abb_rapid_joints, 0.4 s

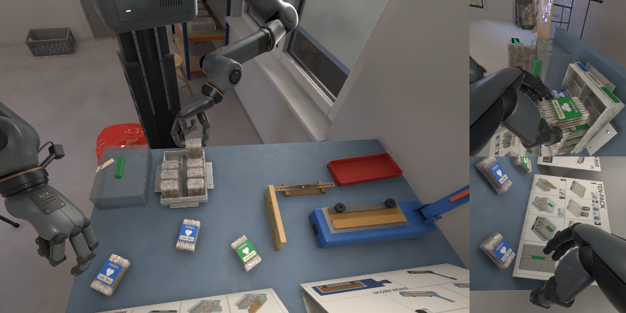R joints 65 89 -99 105 19 -21 42, 621 -393 154, 32 -43 -84, 80 60 0, 61, tips 17 8 124, 27 85 125, 6 86 125, -13 40 66. L joints 33 49 -69 125 39 -33 -47, 446 -52 107, 62 -28 -73, 42 91 1, 43, tips 17 -17 124, 26 -76 124, 6 -76 125, -13 -42 57. Torso joints 773. Camera 869 -224 617, -49 39 -78, 53 84 8
T_ROB_R: MoveAbsJ [65.3,88.7,-99.1,105.0,18.5,-21.2,42.2], vmax, fine, tool0;
T_ROB_R: g_MoveTo 60.8;
T_ROB_R: Set_thumb [17.0,8.2,123.5];
T_ROB_R: Set_index [27.1,85.4,124.7];
T_ROB_R: Set_middle [5.6,85.6,124.9];
T_ROB_R: Set_ring [-13.1,40.1,66.4];
T_ROB_L: MoveAbsJ [33.3,49.1,-69.1,124.9,38.7,-32.9,-47.0], vmax, fine, tool0;
T_ROB_L: g_MoveTo 43.1;
T_ROB_L: Set_thumb [16.8,-16.6,123.5];
T_ROB_L: Set_index [26.2,-76.2,124.3];
T_ROB_L: Set_middle [5.6,-76.1,124.6];
T_ROB_L: Set_ring [-13.5,-42.3,56.7];
Set_torso [773.1];

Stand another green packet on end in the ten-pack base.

T_ROB_R: g_MoveTo 60.4;
T_ROB_R: Set_thumb [17.1,7.7,123.5];
T_ROB_R: Set_index [27.1,85.2,124.7];
T_ROB_R: Set_middle [5.6,85.4,124.9];
T_ROB_R: Set_ring [-13.4,40.8,65.7];
T_ROB_L: MoveAbsJ [33.4,47.1,-70.2,120.9,38.5,-30.8,-48.5], vmax, fine, tool0;
T_ROB_L: g_MoveTo 28.1;
T_ROB_L: Set_thumb [18.0,-32.9,120.7];
T_ROB_L: Set_index [25.2,-68.3,123.0];
T_ROB_L: Set_middle [5.6,-67.1,122.5];
T_ROB_L: Set_ring [-13.3,-41.5,57.2];
